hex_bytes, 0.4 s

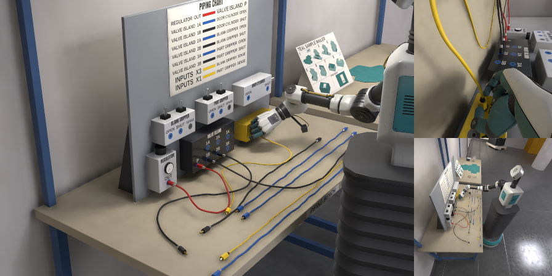R 178 912 2093, -63 65 42, -55 0 -83, 12, tips 20 27 107, 18 65 108, 6 44 65, -10 43 57, -22 40 52. Base. Camera 963, 0 40 92, 100 1 0

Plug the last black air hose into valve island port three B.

7F37FF7C7800800800DE67F581A8017F47FE8078007FF8458017D883E80480A83D800800800
